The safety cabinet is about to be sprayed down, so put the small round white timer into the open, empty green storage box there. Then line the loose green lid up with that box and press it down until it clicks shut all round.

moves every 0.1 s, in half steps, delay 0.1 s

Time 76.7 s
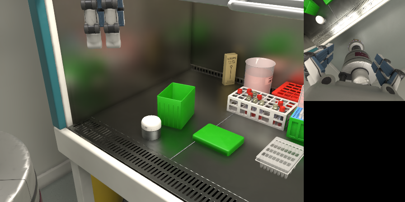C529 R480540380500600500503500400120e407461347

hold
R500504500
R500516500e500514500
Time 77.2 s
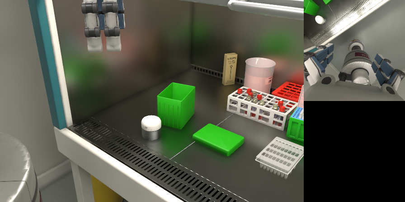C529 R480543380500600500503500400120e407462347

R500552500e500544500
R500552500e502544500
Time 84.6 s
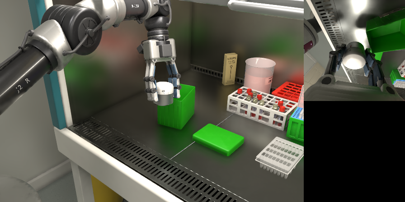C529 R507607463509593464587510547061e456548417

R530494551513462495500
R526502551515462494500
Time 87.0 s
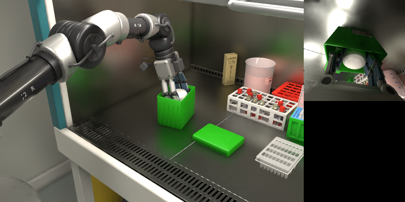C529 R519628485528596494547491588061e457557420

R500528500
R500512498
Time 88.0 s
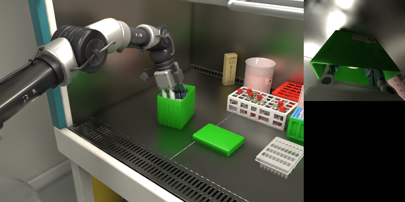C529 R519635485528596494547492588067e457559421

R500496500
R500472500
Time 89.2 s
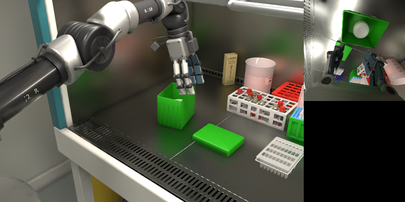C529 R530608474524597492548495588068e464557415

R550566431497506513500
R531548458
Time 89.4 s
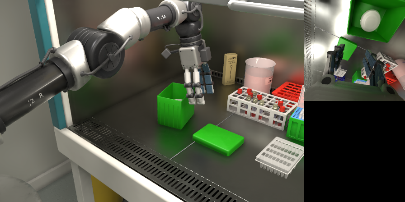C529 R536614466519598491549499587068e469559412

hold
hold
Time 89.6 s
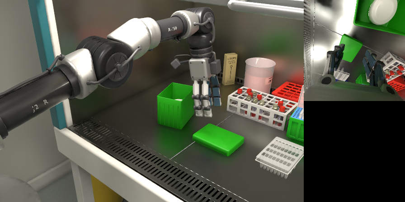C529 R541621461515598490550501586068e472563410

R498498500
hold
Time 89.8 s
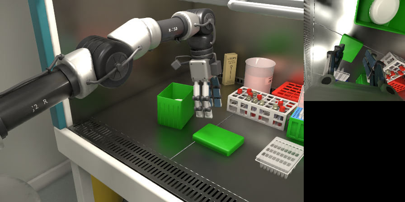C529 R540620461516598490550501586068e472563410

hold
hold
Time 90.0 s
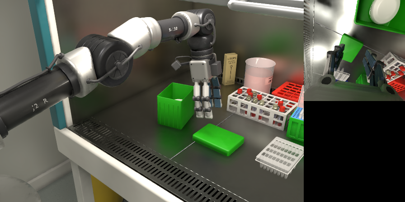C529 R540620461516598489550501586068e472562410

hold
R506518490504506507540
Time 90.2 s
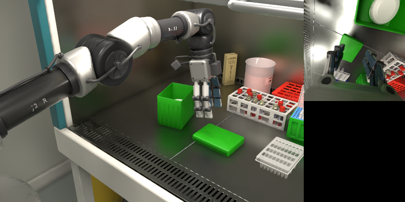C529 R540620461516598490550501586068e472562410

R512538479509510512540
R519556467512514516540
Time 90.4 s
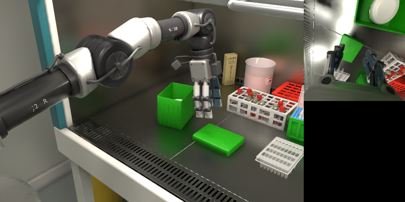C529 R540621460514599490552501586068e473564409

R518558463512518516538
R517560465514518517500
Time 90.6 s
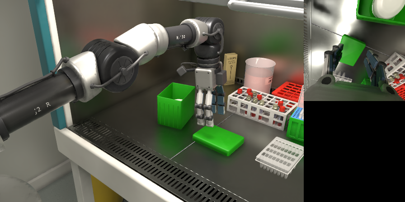C529 R542627457508599494556501583080e476564406

R517556467514518517500
R514544472514516515500
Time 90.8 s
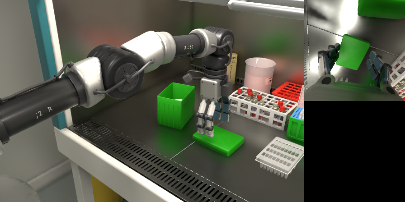C529 R545635453500600500562500578100e480568402

R510534479511514512500
R506520490508508506500
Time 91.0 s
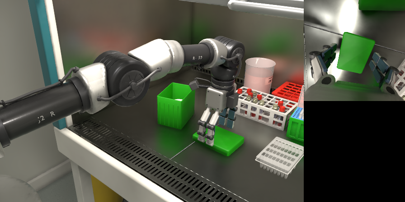C529 R546638450496600503566500575110e482570400

R501506496
hold
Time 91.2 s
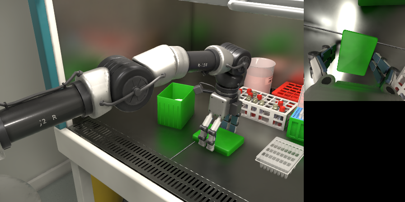C529 R546641449493600506568500573110e483571398

hold
R500500500500500500474
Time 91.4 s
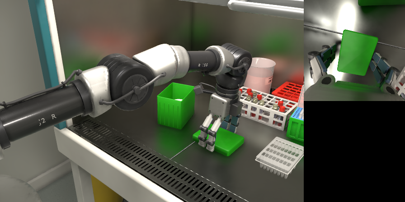C529 R546640449493600507568500573110e483570398

hold
hold
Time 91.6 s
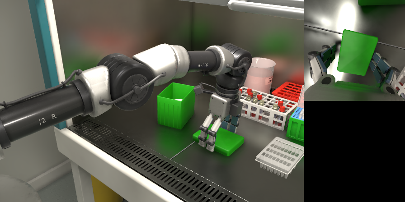C529 R546640449493600507568500573110e483569398

hold
hold
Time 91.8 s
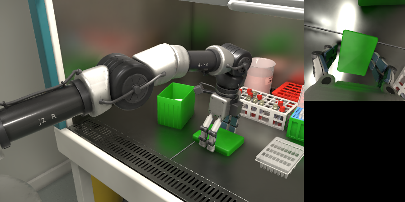C529 R546640449493600507568500573097e483569398

hold
R500498500
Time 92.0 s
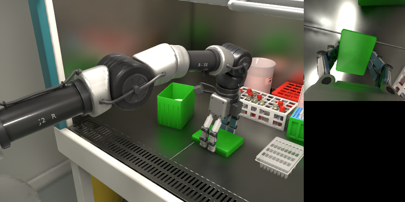C529 R546640449493600507568500573094e483569398

R500486502500506500500
R501472504500514500500
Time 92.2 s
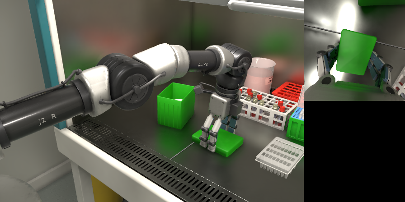C529 R546640449493600507568500573094e483569398

R501456506500524500500
R500448508502532502500
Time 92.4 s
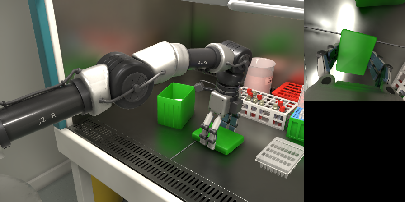C529 R546638449493600507572500570094e483568398

R497440515502538502500
R494438518502540500500
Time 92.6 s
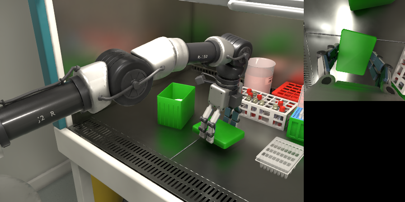C529 R546632450494599509579500561094e483566398

R489438525502538500500
R484438528504538499500
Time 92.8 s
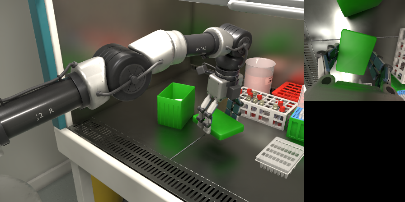C529 R546626452495599510587499549094e482563398

R479442534502538500500
R474446539502538500500
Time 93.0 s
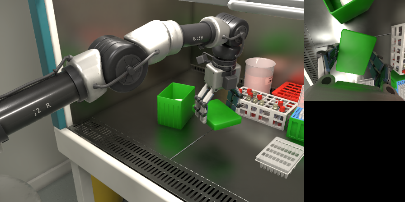C529 R544620455497599512593498536094e480558399

R465460545500538502500
R456470549500538502500
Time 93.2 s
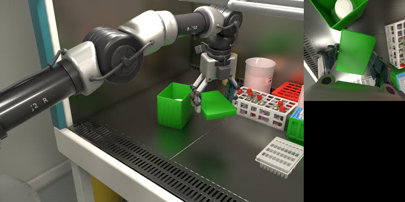C529 R542614459499599513597498522094e478555400

R452482552500538502500
R449488555501540504500
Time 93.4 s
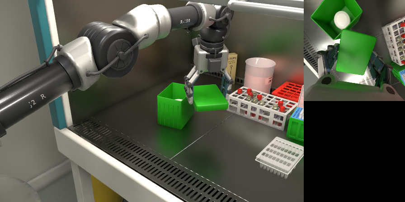C529 R537611464500599513600499509094e475552403

R447496555501540504500
R447502555501538504500
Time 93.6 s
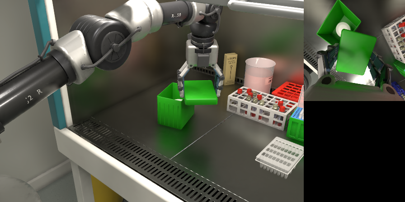C529 R532609469501599513600500494094e472550405

R450504549501538504500
R455506543501538504500
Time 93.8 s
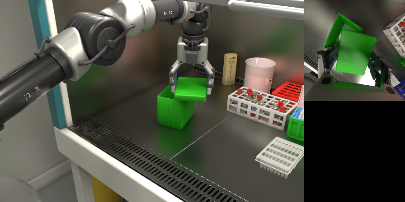C529 R526609475502599513598501480094e468549408

R463506535501534504500
R470504530501530504500
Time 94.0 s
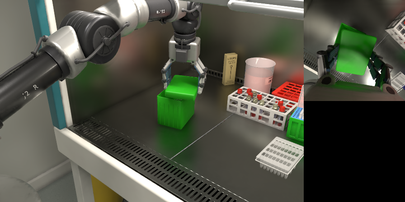C529 R522610480502599513594502466094e466549410

R483504516500518502500
R493502506
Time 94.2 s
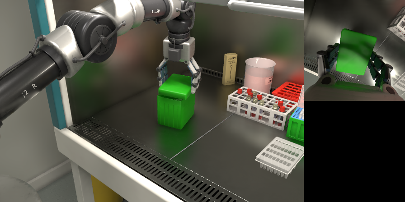C529 R518610483502599513590503456094e464550412

hold
hold
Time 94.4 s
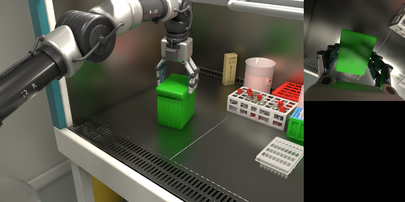C529 R517611484502599512588504454094e463549412

R500510500
R500520500502500500500
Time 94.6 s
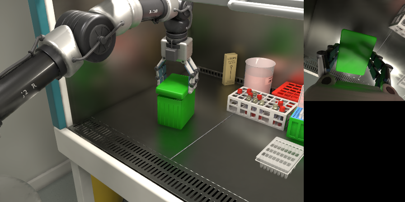C529 R517611484502599513589504454094e463549412

R498518500
R498508502
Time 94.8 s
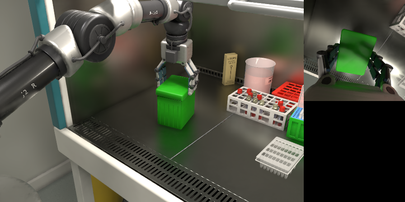C529 R517613484502599513589504454094e463549412

R498502509
R496504511
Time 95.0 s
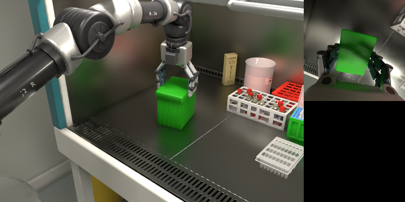C529 R517614484503599514589504454094e463548412

R498504509496500499500
R497504505493500497500
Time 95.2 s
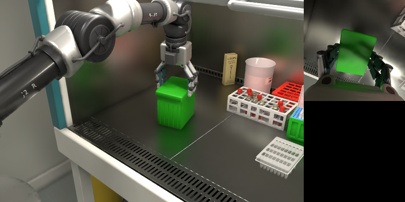C529 R517614485503599513589504454094e463550413

R498510502493500497500
R498514502
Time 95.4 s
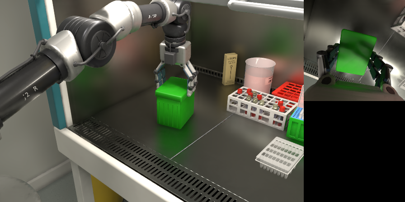C529 R517614486504599511589502454094e463553414

R500516502
R500514502500500500500
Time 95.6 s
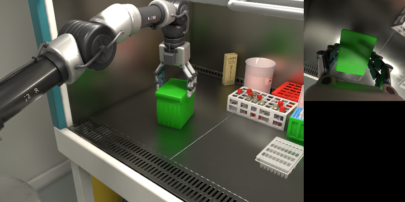C529 R517616486504599509589501453094e463555415

R500510500
hold
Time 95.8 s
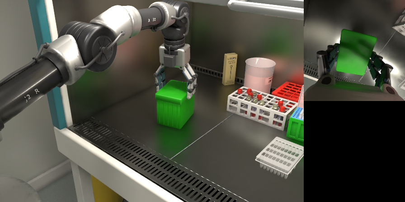C529 R517617486504600509589501453094e463556415

R500502500500500500500
hold
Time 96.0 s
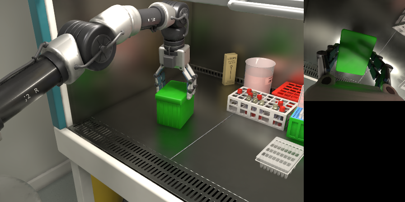C529 R517617486505599509589500454094e463555415

hold
R500502500500500500510
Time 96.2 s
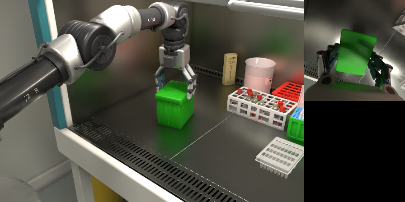C529 R517617486505600509588500453094e463555415

R500502500500500500508
hold
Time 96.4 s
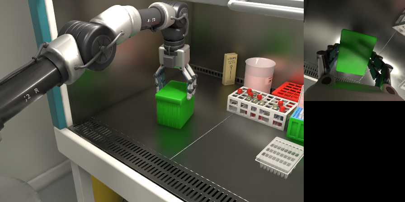C529 R517618486505600509588500453096e463555415

hold
R500496502
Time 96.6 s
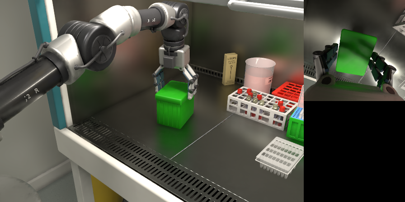C529 R516618486505600509588500453102e463555415

R503482505504500499500
R506468509505500497500
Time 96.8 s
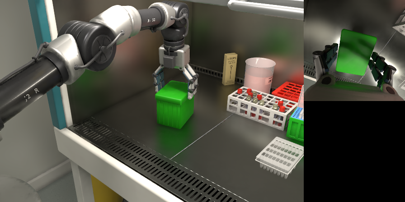C529 R517617486505599509588500453102e463556416

R510458516509500494500
R511464520511500493500
